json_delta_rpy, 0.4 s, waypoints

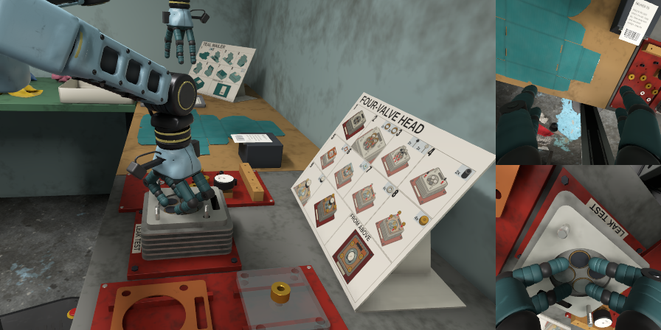R 344 -375 873, 8 3 -100, -38 92 -1, 22, tips 19 -19 110, 19 19 109, -19 16 108, -19 -16 107. L 518 134 1090, 0 0 -100, 0 -100 0, 112, tips 19 66 131, 19 -66 131, -19 -66 131, -19 66 131. Base. Camera 155 -934 1213, 47 80 -38, 87 -48 7

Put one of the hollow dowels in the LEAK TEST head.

{"right": {"position": {"x": 8.2, "y": 11.5, "z": 25.7}, "rotation": {"roll": 0.1, "pitch": -0.1, "yaw": 4.3}, "grip": 0.18, "thumb": {"thumb_x": 0.0, "thumb_y": 0.9, "thumb_z": 0.0}, "index": {"index_x": 0.0, "index_y": -1.0, "index_z": 0.0}, "middle": {"middle_x": 0.0, "middle_y": 1.8, "middle_z": 1.5}, "ring": {"ring_x": 0.0, "ring_y": -1.9, "ring_z": 1.5}}, "left": {"position": {"x": 0.0, "y": 0.1, "z": 0.0}}}
